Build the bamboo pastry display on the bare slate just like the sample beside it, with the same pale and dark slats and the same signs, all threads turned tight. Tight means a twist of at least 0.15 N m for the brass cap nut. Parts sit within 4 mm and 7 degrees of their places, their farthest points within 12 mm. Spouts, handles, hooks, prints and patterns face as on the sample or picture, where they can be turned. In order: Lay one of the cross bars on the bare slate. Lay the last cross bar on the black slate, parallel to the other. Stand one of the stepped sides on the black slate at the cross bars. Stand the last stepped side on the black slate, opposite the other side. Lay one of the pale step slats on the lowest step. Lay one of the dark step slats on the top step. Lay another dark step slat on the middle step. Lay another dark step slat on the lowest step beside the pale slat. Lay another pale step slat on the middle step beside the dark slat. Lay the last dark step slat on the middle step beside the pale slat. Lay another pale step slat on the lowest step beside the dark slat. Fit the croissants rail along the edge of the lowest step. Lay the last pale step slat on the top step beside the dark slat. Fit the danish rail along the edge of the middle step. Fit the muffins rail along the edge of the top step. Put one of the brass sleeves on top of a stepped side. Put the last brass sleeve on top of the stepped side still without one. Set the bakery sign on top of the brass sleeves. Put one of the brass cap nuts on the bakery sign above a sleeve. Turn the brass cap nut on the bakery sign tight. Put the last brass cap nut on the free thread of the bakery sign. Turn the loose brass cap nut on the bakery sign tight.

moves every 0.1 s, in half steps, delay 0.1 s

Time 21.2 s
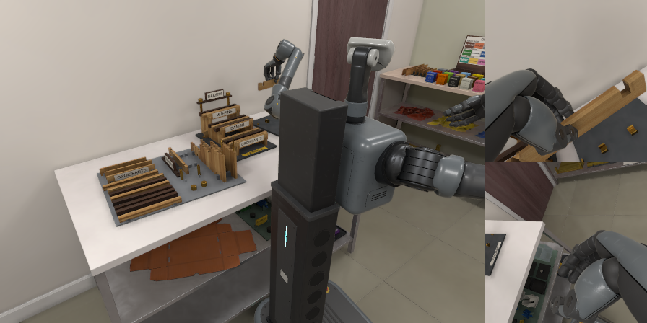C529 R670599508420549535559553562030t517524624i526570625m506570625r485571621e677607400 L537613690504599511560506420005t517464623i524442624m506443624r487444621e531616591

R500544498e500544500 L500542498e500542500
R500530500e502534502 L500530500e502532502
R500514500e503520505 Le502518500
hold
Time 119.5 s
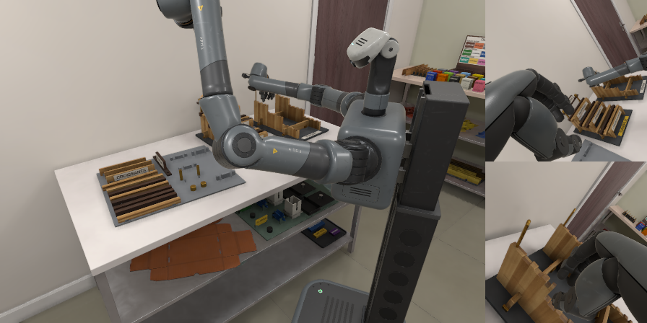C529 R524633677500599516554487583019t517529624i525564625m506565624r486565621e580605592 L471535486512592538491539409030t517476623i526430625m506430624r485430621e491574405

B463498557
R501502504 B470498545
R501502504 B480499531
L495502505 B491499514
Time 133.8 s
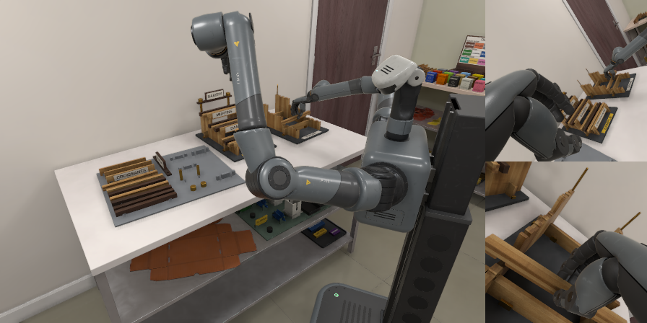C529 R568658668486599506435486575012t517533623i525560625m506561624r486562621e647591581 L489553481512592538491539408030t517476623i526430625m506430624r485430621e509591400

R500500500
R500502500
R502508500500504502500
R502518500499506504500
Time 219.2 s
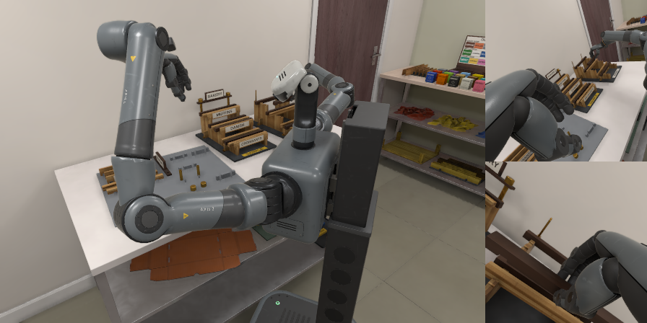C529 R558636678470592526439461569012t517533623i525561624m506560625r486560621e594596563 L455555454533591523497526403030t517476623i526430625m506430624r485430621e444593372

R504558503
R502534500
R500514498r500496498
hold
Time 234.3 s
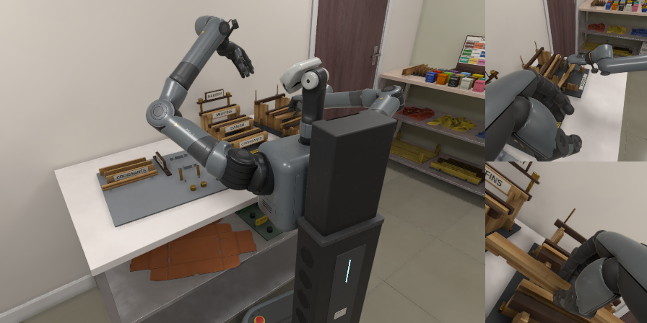C529 R560646649475593527448464578012t517533623i525561624m506561625r486560621e635596544 L499567555549585479475490404030t517476623i526430625m506430624r485430621e433584483

R573542523502484500500e504540509
R554548515500488500500e500536510
R527536510500492500500
R510524502500496498500
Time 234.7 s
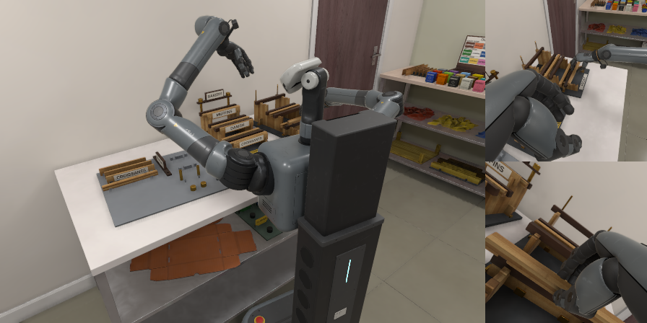C529 R576654655470592525440462570012t517533623i525561624m506561625r486560621e636602545 L499567555549585479475490404030t517476623i526430625m506430624r485430621e433584483

hold
hold
hold
R502508500502500502500
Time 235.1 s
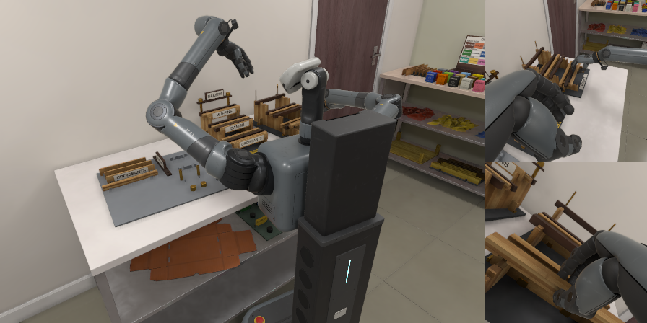C529 R577657655470592524438462569012t517533623i525561624m506561625r486560621e636604546 L499567555549585479475490404030t517476623i526430625m506430624r485430621e433584483

R504518501505500505500
R502524500
R500520500
R498512500
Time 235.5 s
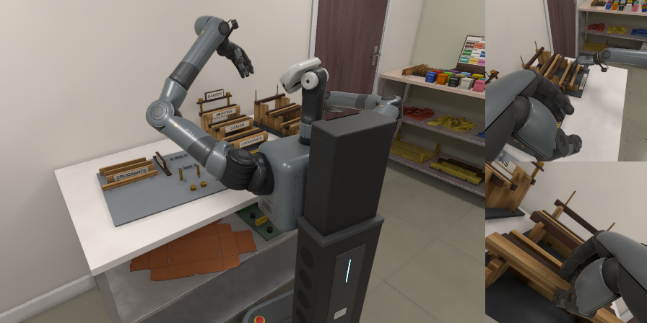C529 R578659655468591526439459568012t517533623i525561624m506561625r486560621e636606546 L499567555549585479475490404030t517476623i526430625m506430624r485430621e433584483

hold
hold
hold
R502492500
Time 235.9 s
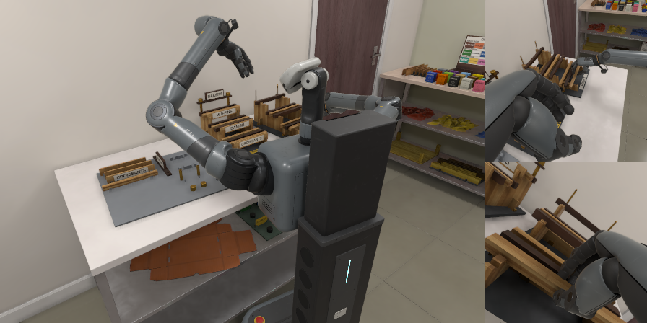C529 R577661655468591526439459568011t517533623i525561624m506561625r486560621e636607546 L499567555549585479475490404030t517476623i526430625m506430624r485430621e433584483

R500484500
R500476500
R498476500
R500484500
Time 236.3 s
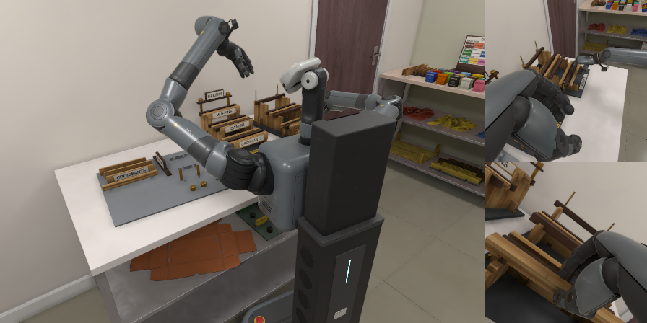C529 R578658655468591526439459568012t517533623i525561624m506561625r486560621e636605546 L499567555549585479475490404030t517476623i526430625m506430624r485430621e433584483

hold
hold
hold
R500508500500500502500
R500518500498498502500
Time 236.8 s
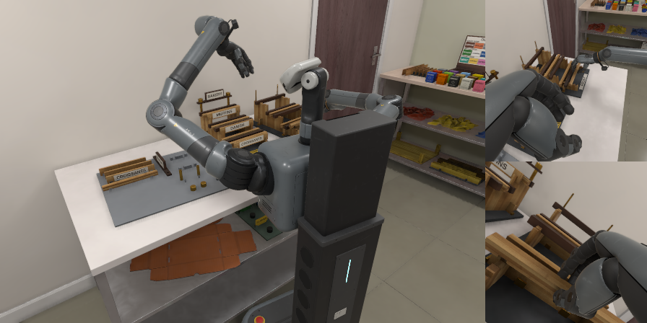C529 R578657655468591526439459568012t517533623i525561624m506561625r486560621e637605545 L499567555549585479475490404030t517476623i526430625m506430624r485430621e433584483

R500524500
R500522500
R500514498
hold
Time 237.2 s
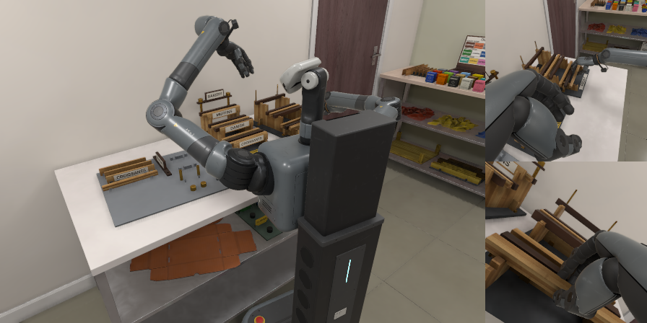C529 R577661655467591525439459568011t517533623i525561624m506561624r486560621e636607546 L499567555549585479475490404030t517476623i526430625m506430624r485430621e433584483

hold
hold
Rt501515495i499491497m500496498
Rt500505498i500497499m500499499r500499500
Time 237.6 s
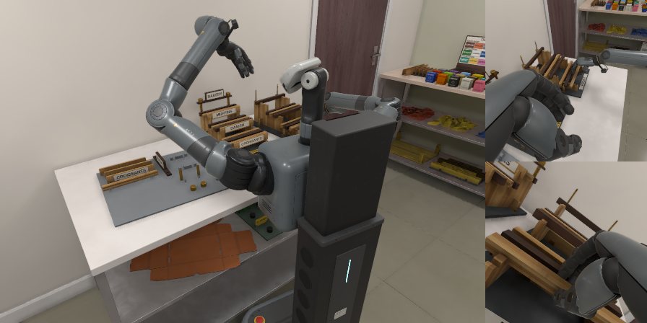C529 R577662655467591525439459568011t517533623i525561624m506561625r486560621e636607546 L499567555549585479475490404030t517476623i526430625m506430624r485430621e433584483

Rt500499500i500501500m500501500r500501500
Rt500499500i500501500m500501500r500502500
Rt500498500i500502500m500502500r500502500
Rr500502500
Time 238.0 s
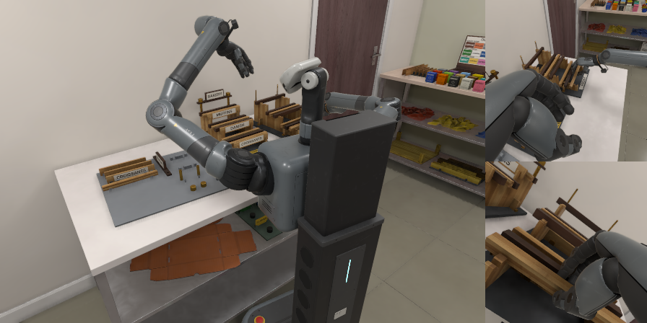C529 R577662655467591525439460568015t517531623i525563625m506562625r486562621e636607546 L499567555549585479475490404030t517476623i526430625m506430624r485430621e433584483

R500498500
R502490498
R503480496
R503476496
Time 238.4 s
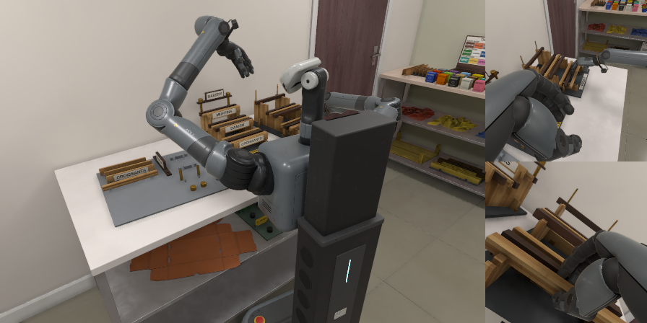C529 R578661655467591525439460568018t517530623i525565625m506564625r486563621e636607546 L499567555549585479475490404030t517476623i526430625m506430624r485430621e433584483

R503480496i500499500m500501500r500501500
R500488498
hold
hold
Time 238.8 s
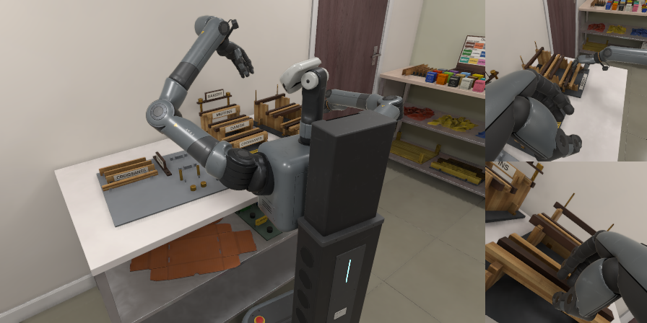C529 R578657654467591525439460568018t517530623i525564625m506564625r486564621e637605545 L499567555549585479475490404030t517476623i526430625m506430624r485430621e433584483

Ri500501500
R499498496500502500500
R492490480500508500500
R485480462500516498500e521452469
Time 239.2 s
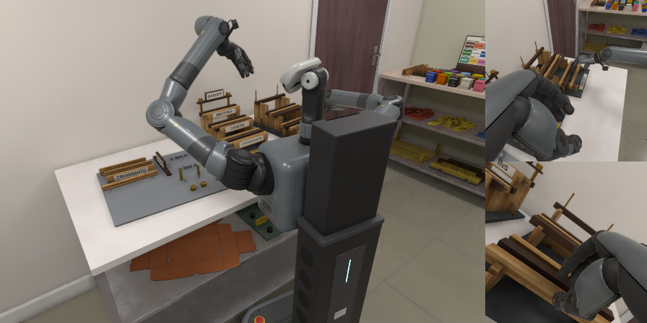C529 R578657654468591525440460569018t517530623i525564625m506565625r486564621e637605545 L499567555549585479475490404030t517476623i526430625m506430624r485430621e433584483

R482478460502516500500e517448469
R484482468502512502500
R490488478500510502500
R486492477498510502500
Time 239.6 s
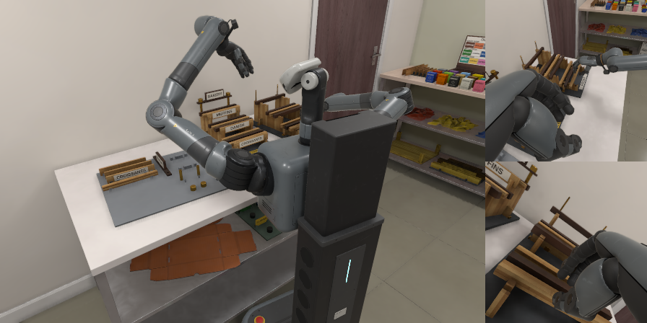C529 R575653647471591529447459575018t517530623i525565625m506565625r486564621e641596539 L499567555549585479475490404030t517476623i526430625m506430624r485430621e433585483

R485492474498510500500
R485492474498508500500
R488488477500510500500
R488488477500510500500
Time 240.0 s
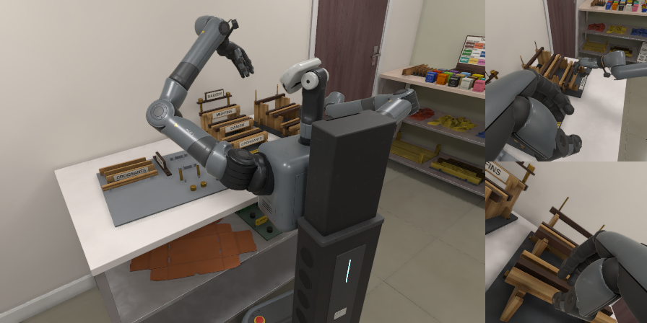C529 R573651642474592530453460579018t517530623i525565625m506565625r486564621e644596535 L499567555549585479475490404030t517476623i526430625m506430624r485430621e433585483

R490488480500512500500
R484480480500518500500
R468458479498538500500
R458442485500554500500
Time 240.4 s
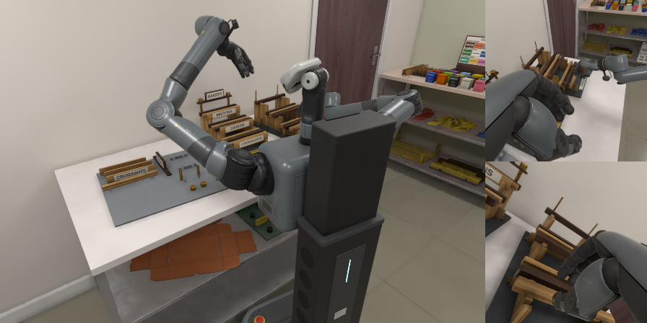C529 R570648638479592534464461585018t517530623i525565625m506565625r486564621e646597533 L499567555549585479475490404030t517476623i526430625m506430624r485430621e433585483

R465446501500548500500
R479464512500532500500
R492484511
R497496504500504500500
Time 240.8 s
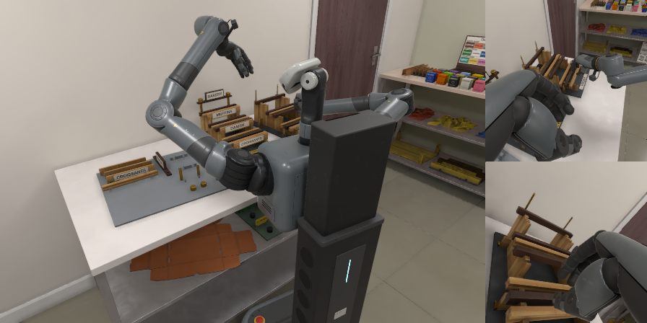C529 R564638638489592538489461591018t517530623i525565625m506565625r486564621e642597538 L498567555549585479475490404030t517476623i526430625m506430624r485430621e433585483

R500500500
hold
B500500501
B500500506
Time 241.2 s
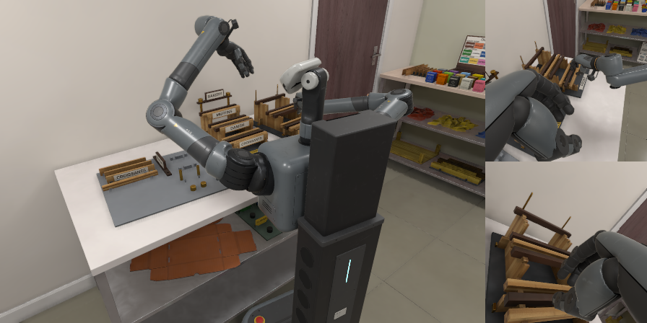C529 R564638638490592538491461592018t517530623i525565625m506565625r486564621e641597539 L499567555549585479475490404030t517476623i526430625m506430624r485430621e433585483

B500500515
B500500526
R496498499 L496500497 B500500536
L495500497 B500500544
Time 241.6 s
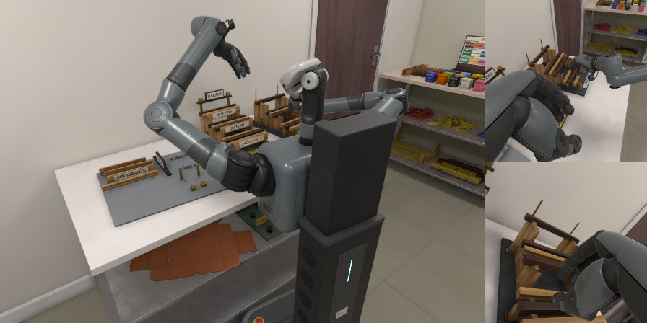C529 R557638639489592538488461591018t517530623i525565625m506565625r486564621e638597542 L495567553549585481479490403030t517476623i526430625m506430624r485430621e432585479

R496500499 B500500552
B500500558
R498500498 B500500564
B500500571
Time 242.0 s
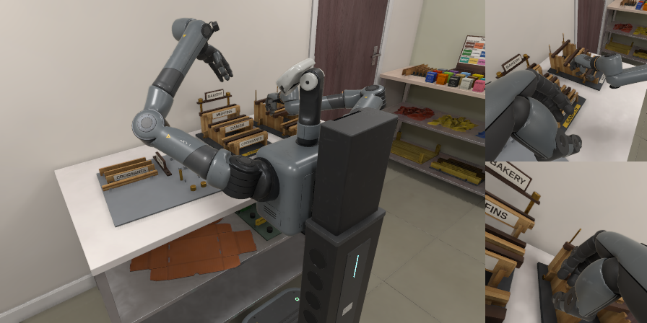C529 R524638637482592535472461588018t517530623i525565625m506565625r486564621e623597555 L478567542552585489496490401030t517476623i526430625m506430624r485430621e428585461

B500500576
R498498500 B500500579
R498498500 L498500498 B500500581
B500500583
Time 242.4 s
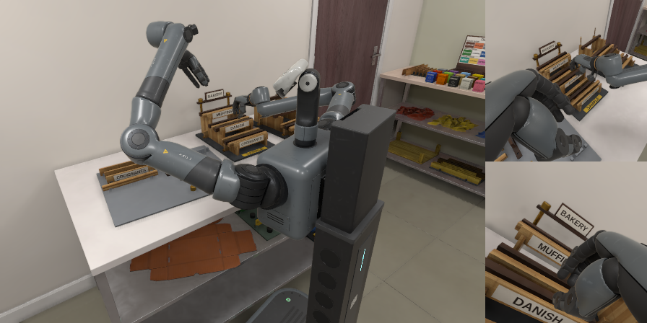C529 R482638627475592531453461579018t517530623i525565625m506565625r486564621e598598569 L458568524553585501518490402030t517476623i526430625m506430624r485430621e429585434

B500500584
L500498498 B500500582
B500500580
B500500577
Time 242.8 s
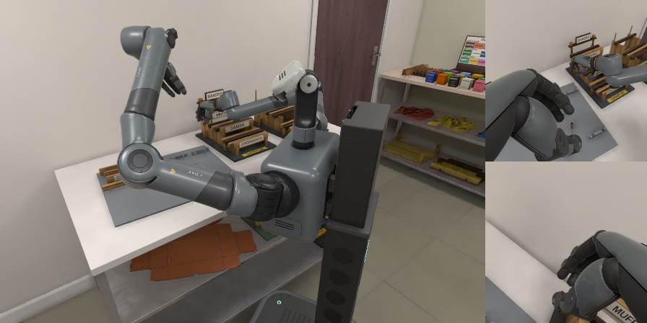C529 R445638609469592524437461567018t517530623i525565625m506565625r486564621e567598577 L444568503552585513539490408030t517476623i526430625m506430624r485430621e436585406

B500500573
B500500567
B500500561
R502500500 B500500554
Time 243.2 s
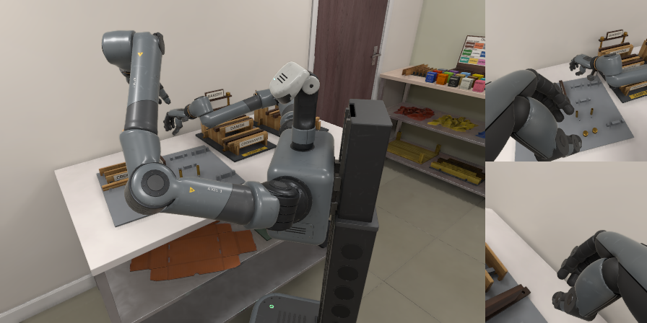C529 R409638579464592516423461550018t517530623i525565625m506565625r486564621e538598578 L434567476547585525560490421030t517476623i526430625m506430624r485430621e448585382

L502500502 B500500546
B500500537
R504500503 B500500528
B500500519
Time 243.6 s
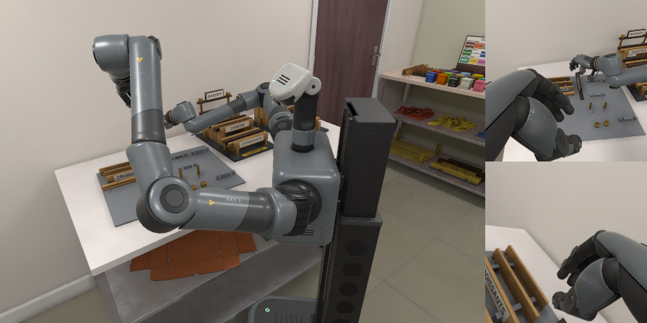C529 R394638560462592512417461540018t517530623i525565625m506565625r486564621e520598575 L431567461543585531570490429030t517476623i526430625m506430624r485430621e458585369

L502500502 B500500509
R502500502
hold
hold
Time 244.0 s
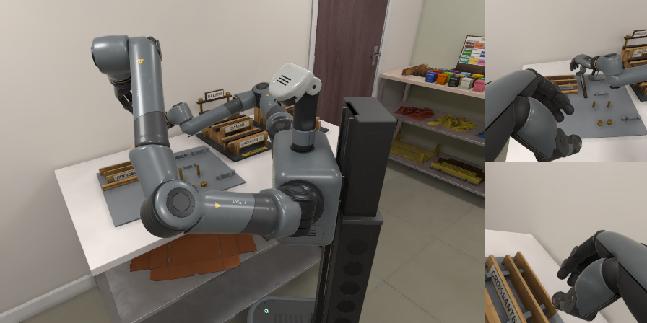C529 R391638556462592511416461537018t517530623i525565625m506565625r486564621e516597574 L431567458542585532572490431030t517476623i526430625m506430624r485430621e461585365

hold
hold
R483514492500516500500
R462532484498532498500
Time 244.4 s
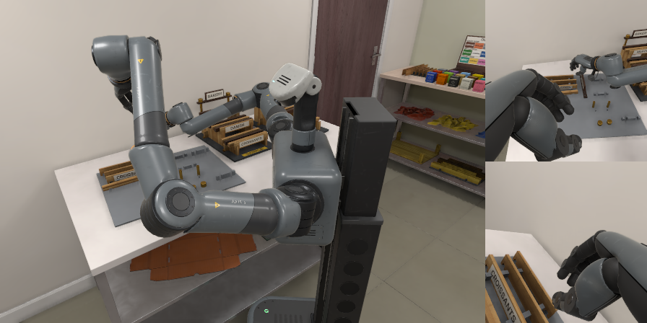C529 R391638557462592511417461539018t517530623i525565625m506565625r486564621e516597574 L431567458542585532571490431030t517476623i526430625m506430624r485430621e461585366

R437556471498552498500
R420570463498566498500
R424574462500564498500
R439566467500554498500e383548413
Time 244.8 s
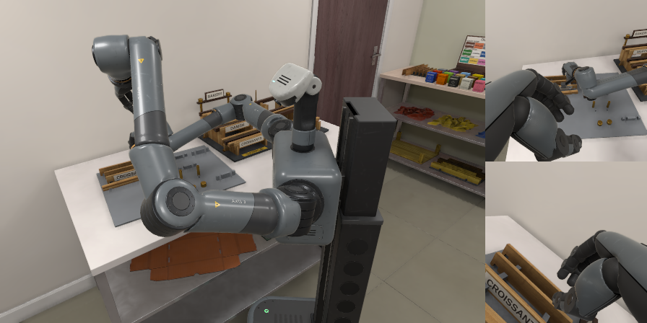C529 R378650551471593523437463568018t517530623i525565625m506565625r486564621e493607567 L431568459542585532571490431030t517476623i526430625m506430624r485430621e461585366

R462552478500536500500e426532432
R480536490502520500500e460520457
R492522498
R498508500500502500500
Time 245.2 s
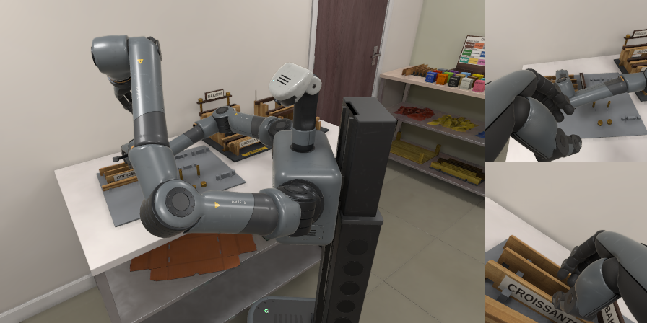C529 R371660547478593530454463581018t517530623i525565625m506565625r486564621e475615553 L431568458542585532572490431030t517476623i526430625m506430624r485430621e461584366

hold
hold
R502508500
R502520502500502502500
R500526502
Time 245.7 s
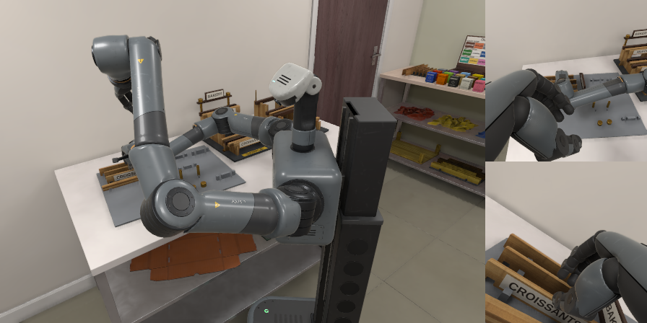C529 R371661547478593530455463581018t517530623i525565625m506565625r486564621e475616552 L431567458542585532571490431030t517476623i526430625m506430624r485430621e461585366

R500526502
R500524500
R500520500
R500512500
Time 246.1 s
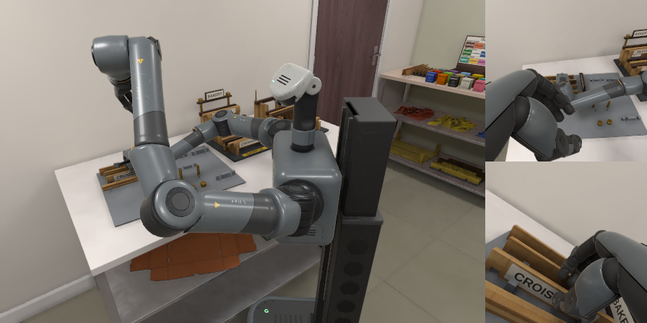C529 R370667548477593530456462581018t517530623i525565625m506565625r486564621e474618552 L431568458542585532571490431030t517476623i526430625m506430624r485430621e461585366

hold
hold
Rt500501500i500497500m500497500r500496500
Rt500503500i500495500m500495500r501494500
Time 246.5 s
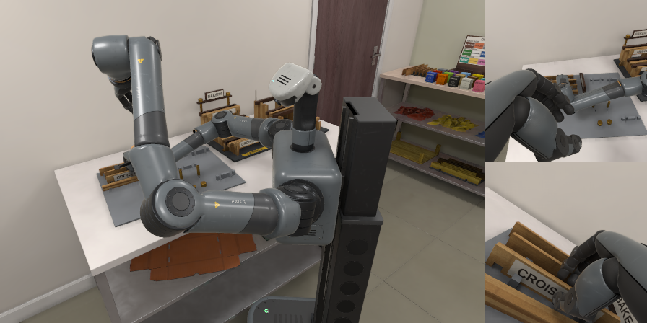C529 R370668548477593531456462581018t517530623i525565625m506565625r486564621e474619552 L431567458542585532571490431030t517476623i526430625m506430624r485430621e461585366

Ri500495500m500495500
Rt500503501i499495500m500495500r501494500
Rt500503501i499495500m500495500r501494499
Rt500504500i499494500m500495500r501494499
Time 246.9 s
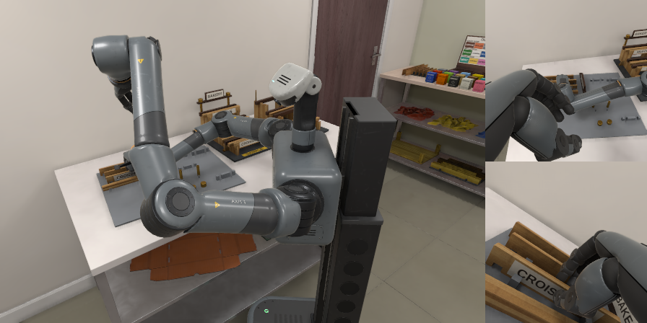C529 R370668548477593530456462581009t517533624i525559625m506558625r486558622e474619552 L431567458542585532571490431030t517476623i526430625m506430624r485430621e461585366

Rt500501500i499494500m500495500r500499499
Rt500503499i500499499m500499499r500498499
Rt501513496i500495497m500498498r500497499
Rt502523492i499490495m500495497r500496499
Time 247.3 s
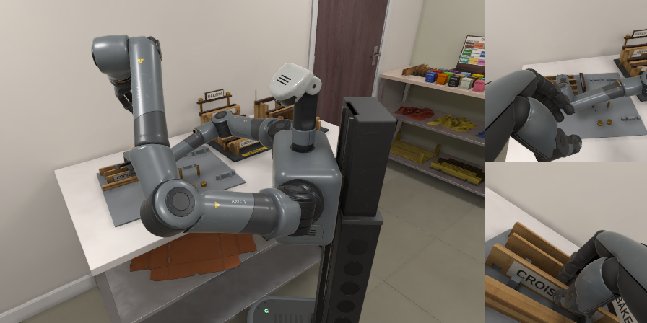C529 R370668548477593530456462581006t517533624i524555625m506556625r487557621e474619552 L431568459542585532571490431030t517476623i526430625m506430624r485430621e461585366

Rt503528489i499486494m500493497r500495498
Rt503526489m500492496
Ri499486494r500494498
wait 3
R500482500
R502464500502500500500
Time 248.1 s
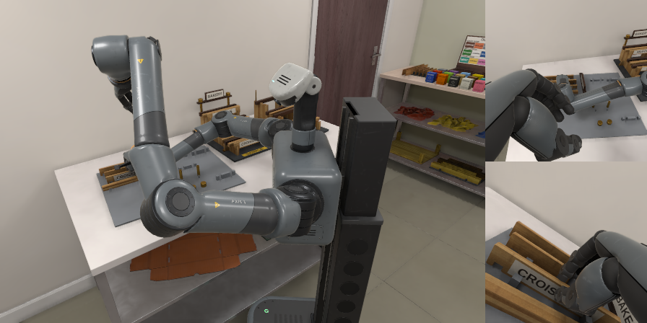C529 R370668548478593530455463581003t517536623i524555624m506556624r487556622e474619552 L431568458542585532572490431030t517476623i526430625m506430624r485430621e461585366

R513444507502496500500
R525432515500490500500e532460535 Le500502500
R540418525498484500500e556448554
R553416531498478500500
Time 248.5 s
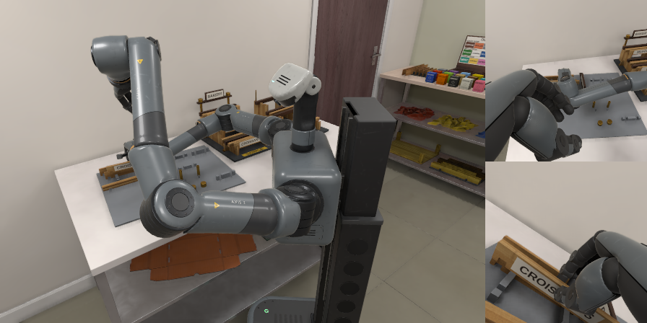C529 R374656550476592529451462579002t517536623i524555624m506555624r487554621e478614556 L431568458543585532571490431030t517476623i526430625m506430624r485430621e461585366

R558424534498478500500
R553446529498480498500
R537480520498484498500
R518506512
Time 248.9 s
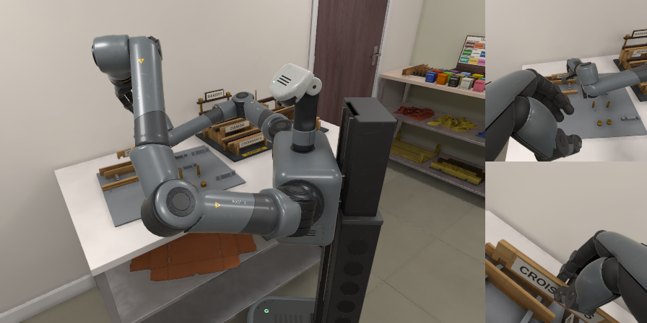C529 R385642556472593524440464571002t517536623i524555624m506555624r487554621e494605568 L431567459542585532571490431030t517476623i526430625m506430624r485430621e461585366

R507512506500496500500
hold
R500500500500500500500
hold
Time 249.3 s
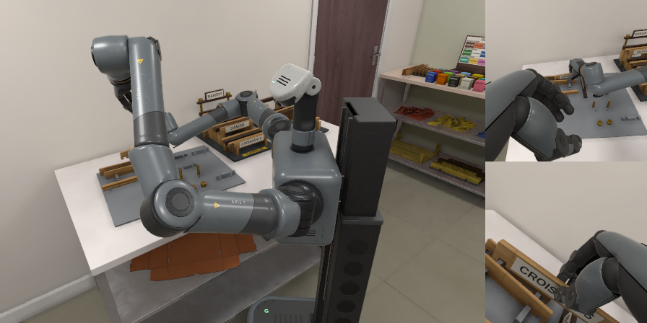C529 R387644557472593523437464569002t517536623i524555624m506555624r487554621e499604570 L431568459542585532571490431030t517476623i526430625m506430624r485430621e461585366

hold
B496500494
B488500483
B479501468
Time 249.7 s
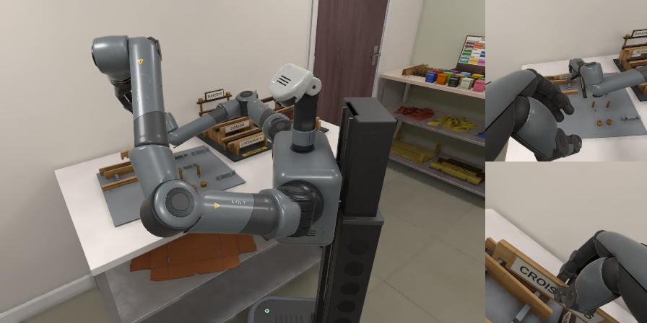C529 R388645558473593523438464570002t517536623i524555624m506555624r487554621e499604570 L432568459543585532571490430030t517476623i526430625m506430624r485430621e461585366

R509494504 L511496504 B471501455
R509496506i499485494m500494498 B464502445
R505498503 L505498503 B459502438
B454503432
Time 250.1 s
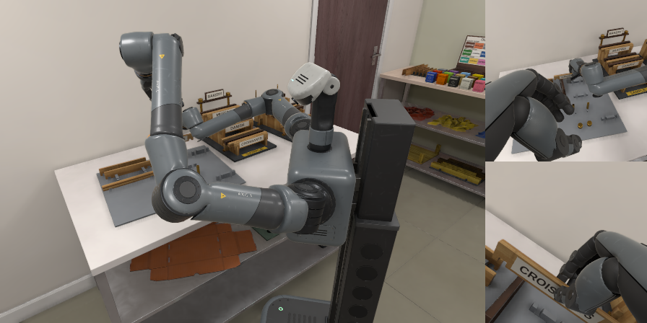C529 R419644578476593527448464578002t517536623i524555625m506555624r487554621e526604573 L448568474547585525560490421030t517476623i526430625m506430624r485430621e464585376

B450503427
R504496499 L504498499 B448504424
B448504423
B448504424
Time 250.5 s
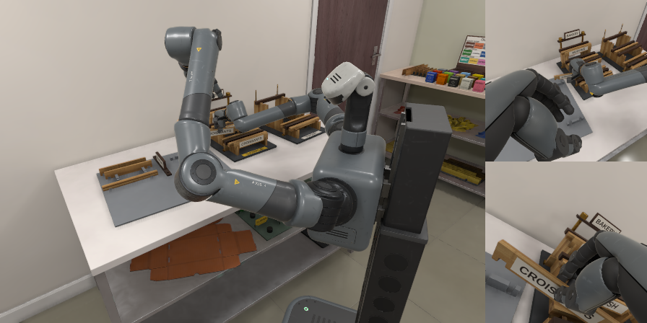C529 R472644600482593531467464587002t517536623i524555625m506555624r487554621e574604571 L478567492551585514541490410030t517476623i526430625m506430624r485430621e470585392

B451504429
B455503435
B460503443
B466502453
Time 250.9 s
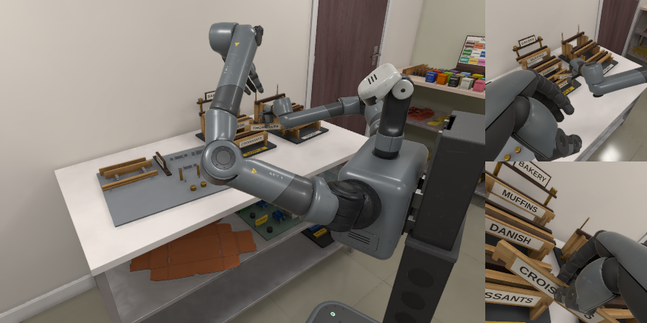C529 R527644608489593534486464592002t517536623i524555625m506555624r487554621e622604559 L509567502553585503521490403030t517476623i526430625m506430624r485430621e481585407

R494500499 L494502499 B473502462
B481501475
L492502498 B489501485
R492502498
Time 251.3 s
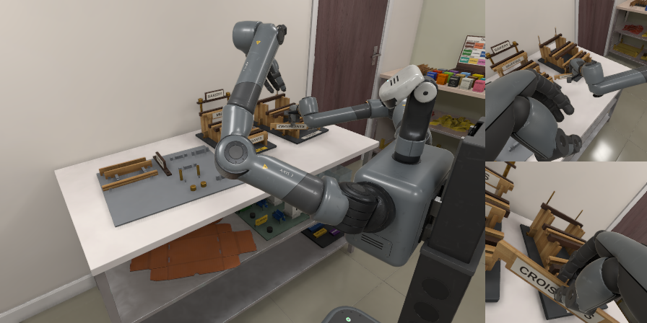C529 R554644608493593535496464593002t517536623i524555625m506555624r487554621e647604547 L525567504553585498511490401030t517476623i526430625m506430624r485430621e488585413

hold
hold
hold
hold
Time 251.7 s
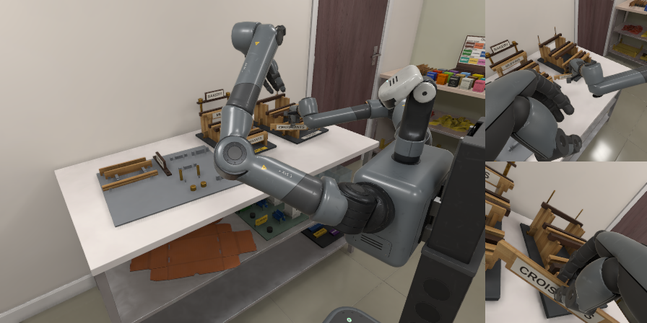C529 R553644608493593535496464593002t517536623i524555625m506555624r487554621e647604547 L524568504553585497511490401030t517476623i526430625m506430624r485430621e489585413

hold
hold
hold
hold
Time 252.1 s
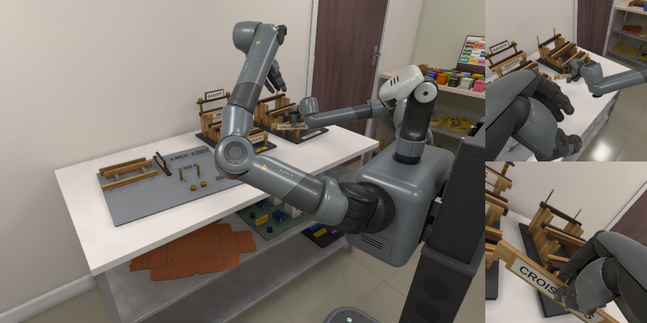C529 R554644608493593535496464593002t517536623i524555625m506555624r487554621e648604546 L525568504553585497511490401030t517476623i526430625m506430624r485430621e489585413

R502498500
R505498507500496500500 B500500500
R516500522500490500500
R532502545498480500500
